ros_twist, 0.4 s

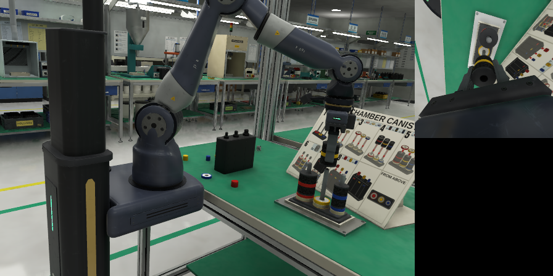R 372 -338 172, 0 0 -100, 87 50 0, 41. Base. Camera -428 -757 413, 64 73 -25, 76 -64 7

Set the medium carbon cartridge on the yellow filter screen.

twist: {linear: {x: -0.001, y: -0.002, z: -0.061}, angular: {x: 0.00, y: 0.00, z: 0.00}}
gripper: {position: 0.033}
cmd_vel: {linear: {x: 0.000, y: 0.000}, angular: {z: 0.000}}
